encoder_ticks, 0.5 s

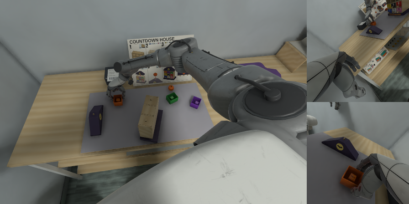R joints 61 36 -83 63 117 -37 -45, 683 -145 37, -16 7 -98, 44 90 0, 45, tips 14 20 134, 26 80 135, 7 81 135, -11 46 61. L joints 28 93 -78 97 -18 17 85, 474 496 141, 0 0 -100, -77 64 0, 59, tips 12 -13 134, 26 -88 136, 7 -89 136, -11 -43 71. Torso joints 870. Base. Head -33 55. Camera 116 -37 758, 47 -32 -82, -55 -84 0
2737,2461,1106,2763,3379,1624,1535,45,14,20,134,26,80,135,7,81,135,-11,46,61,2369,3104,1162,3148,1838,2244,3014,59,12,-13,134,26,-88,136,7,-89,136,-11,-43,71,870,0,0,2048,1669,2675

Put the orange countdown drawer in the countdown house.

2763,2506,1126,2829,3404,1529,1471,30,15,43,129,24,69,133,6,69,132,-11,47,60,2370,3105,1162,3149,1838,2244,3014,60,12,-13,134,26,-88,135,7,-89,136,-11,-43,71,870,0,0,2048,1669,2675
